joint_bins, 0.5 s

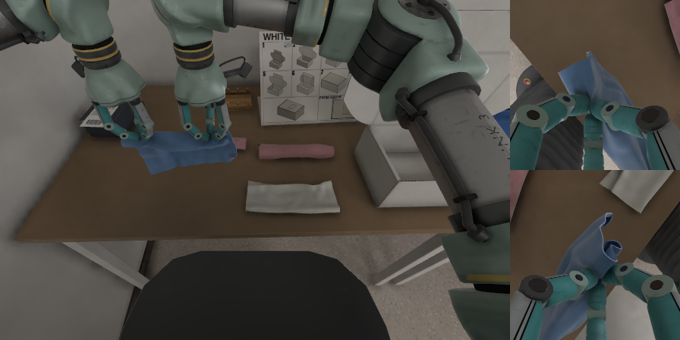R joints 105 -2 -87 77 143 -116 -61, 470 98 218, 0 0 -100, -100 0 0, 5, tips 0 -6 145, 11 8 147, -10 8 147. L joints 107 47 -89 105 -119 123 16, 470 248 219, 0 0 -100, 100 0 0, 4, tips 0 5 145, 10 -8 147, -10 -8 147. Torso joints 303. Base. Head 0 50. Camera 103 2 533, 64 0 -77, 0 -100 0

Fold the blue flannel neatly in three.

130 128 128 126 131 126 128 0 128 128 128 128 128 128 128 128 128 131 127 127 127 128 130 126 0 128 128 128 128 128 128 128 128 128 128 128 128 128 128 128
